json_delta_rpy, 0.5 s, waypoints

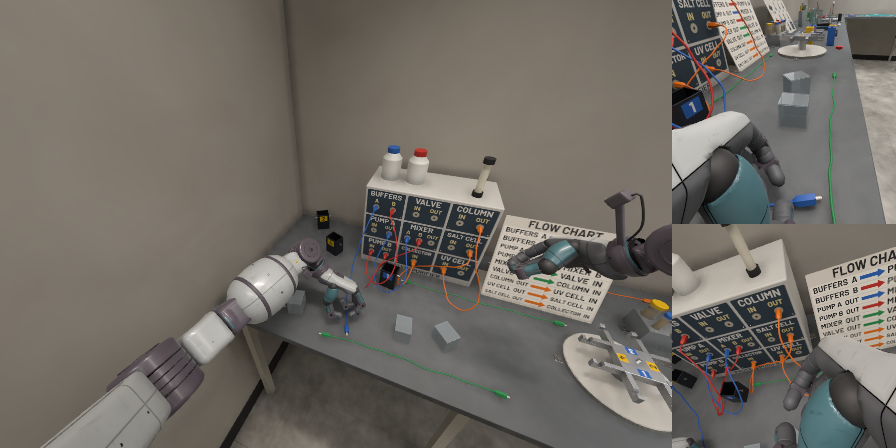R 514 -418 1137, 19 73 -66, 72 -56 -41, 6, tips 24 39 133, 26 77 135, 9 54 93. L 627 -69 826, -48 -3 -88, -10 99 2, 7, tips 24 -39 134, 27 -78 135, 8 -54 93. Base. Camera 151 -6 1537, 81 -6 -58, -7 -100 0

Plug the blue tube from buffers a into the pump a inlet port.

{"right": {"position": {"x": 0.0, "y": 0.1, "z": -0.3}, "grip": 0.06, "thumb": {"thumb_x": -0.1, "thumb_y": 0.0, "thumb_z": 0.0}, "index": {"index_x": -0.3, "index_y": 0.4, "index_z": -0.3}, "middle": {"middle_x": 0.0, "middle_y": 0.1, "middle_z": 0.2}}, "left": {"position": {"x": -9.0, "y": -2.6, "z": -30.4}, "rotation": {"roll": 0.0, "pitch": 0.1, "yaw": -0.2}, "thumb": {"thumb_x": 0.3, "thumb_y": 0.4, "thumb_z": -0.3}, "index": {"index_x": 0.0, "index_y": 0.2, "index_z": 0.2}, "middle": {"middle_x": -0.1, "middle_y": -0.1, "middle_z": 0.2}}, "base": {"forward": 0.2, "left": -0.1, "turn_left": 0.0}}
